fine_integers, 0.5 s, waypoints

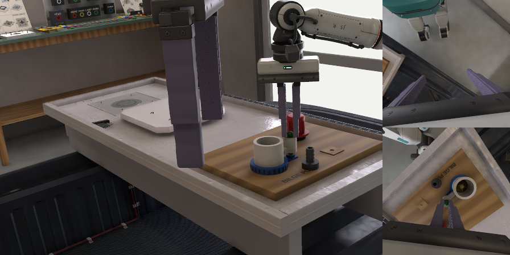R 339 -479 866, 0 0 -100, 100 -3 0, 14. L 425 117 1083, 0 0 -100, 0 100 0, 128. Base. Camera 332 596 1250, 20 -93 -32, -98 -18 -9
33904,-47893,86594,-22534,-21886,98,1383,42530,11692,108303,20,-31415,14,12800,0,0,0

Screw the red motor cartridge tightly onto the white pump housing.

33909,-47909,86624,-22503,-21862,-40,2783,42528,11685,108306,20,-31415,13,12800,-4,-5,-2
